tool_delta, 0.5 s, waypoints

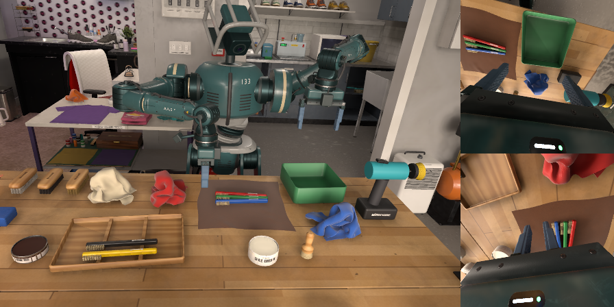R -51 495 842, 0 99 -12, -10 12 99, 24. L 305 339 968, 0 100 0, 100 0 3, 110. Base. Camera 604, 2 43 90, 100 -6 0

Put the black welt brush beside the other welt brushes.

R653416514522501498500 L500500500 B500500500
